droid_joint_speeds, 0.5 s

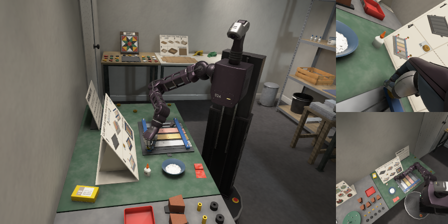R joints 27 58 -51 118 25 -67 63, 455 -224 46, -1 3 -100, 99 -11 -1, 0, tips 21 40 100, 15 42 104, 5 37 55, -8 35 48, -18 34 44. Torso joints 692. Base. Camera 1232 346 765, -75 -47 -46, -56 83 7

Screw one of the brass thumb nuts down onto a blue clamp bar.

[0.24, -0.04, -0.30, 0.02, -0.14, -0.42, 0.62, 1.00, 0.010, 0.063, -0.037, 0.014, -0.066, -0.039, 0.000, 0.000, -0.006, 0.000, 0.000, -0.007, 0.002, 0.000, -0.004, -0.001, 0.000, 0.001, 0.002]
